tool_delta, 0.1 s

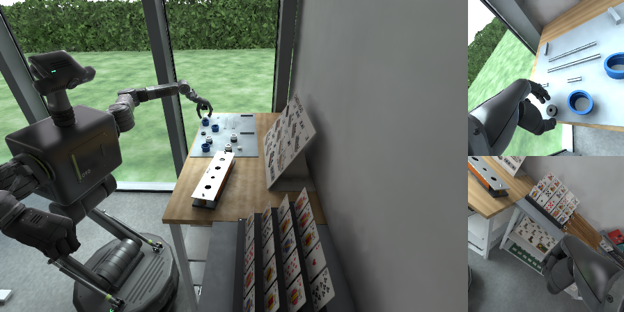R -402 486 352, 0 100 0, 100 0 0, 0, tips 21 44 80, 17 48 125, 6 43 74, -10 40 66, -22 39 59. L -200 617 1403, 0 100 0, -90 0 -44, 40, tips 15 -19 125, 24 -74 126, 6 -74 125, -10 -40 66, -21 -39 60. Base. Camera 654, -1 55 83, 100 3 0

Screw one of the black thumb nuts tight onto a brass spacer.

R500500500t500500500i500500500m500500500r500500500l500500500 L500500514500500500501t500500500i500500500m500500500r500501500l501500500 B500500500
